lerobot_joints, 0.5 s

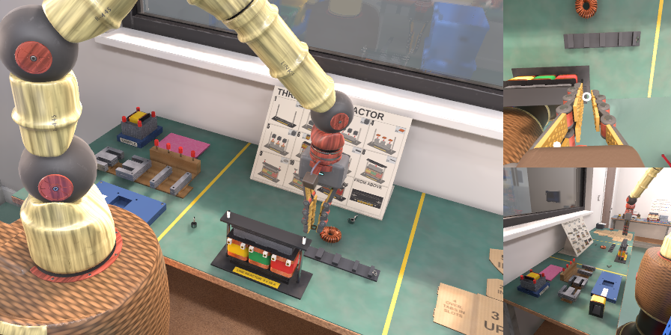R joints 49 1 43 93 0 42 -52, 364 -383 189, 1 -1 -100, 5 -100 1, 13. Torso joints 258. Base. Camera -445 -601 878, 75 35 -56, 46 -89 6
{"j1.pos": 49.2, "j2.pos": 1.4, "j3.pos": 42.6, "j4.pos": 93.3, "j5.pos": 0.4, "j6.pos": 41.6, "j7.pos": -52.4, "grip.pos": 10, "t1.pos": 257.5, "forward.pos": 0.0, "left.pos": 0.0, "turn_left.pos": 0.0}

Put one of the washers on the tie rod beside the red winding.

{"j1.pos": 49.4, "j2.pos": 0.3, "j3.pos": 44.0, "j4.pos": 95.7, "j5.pos": 0.3, "j6.pos": 39.6, "j7.pos": -52.6, "grip.pos": 0, "t1.pos": 257.4, "forward.pos": 0.0, "left.pos": 0.0, "turn_left.pos": 0.0}
